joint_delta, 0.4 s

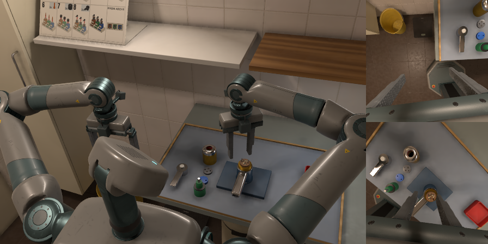R joints 110 38 -91 112 -72 94 -135, 534 -160 147, 1 1 -100, 48 -87 0, 54. L joints 112 51 -81 133 -62 99 -95, 401 227 175, 0 0 -100, 0 -100 0, 128. Torso joints 566. Camera -311 -288 965, 73 28 -62, 29 -95 -8

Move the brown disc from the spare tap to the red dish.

R469528486527465483494500 L500500500500500500501500
